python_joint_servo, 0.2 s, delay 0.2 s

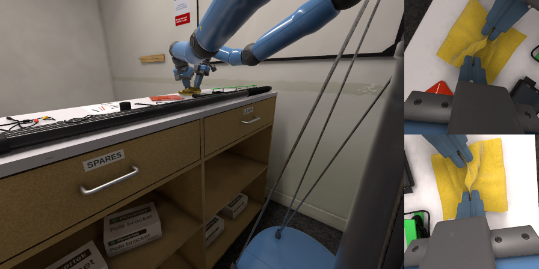R joints 9 57 49 20 -102 -91, 742 -242 945, 13 32 -94, 99 -6 11, 3. L joints -24 61 36 22 -69 -50, 742 -170 946, 28 -51 -81, -93 -34 -11, 3. Torso joints 598. Camera -40 567 1041, 64 -69 -34, -74 -67 -2
right.servo_j([0.153, 1.002, 0.864, 0.351, -1.772, -1.592])
right.gripper.move(0.003)
left.servo_j([-0.425, 1.073, 0.635, 0.384, -1.207, -0.879])
left.gripper.move(0.003)
torso.move(0.598)

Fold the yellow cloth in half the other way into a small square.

right.servo_j([0.160, 0.855, 1.285, 0.389, -1.841, -1.593])
right.gripper.move(0.000)
left.servo_j([-0.483, 1.017, 0.927, 0.174, -1.401, -0.951])
left.gripper.move(0.000)
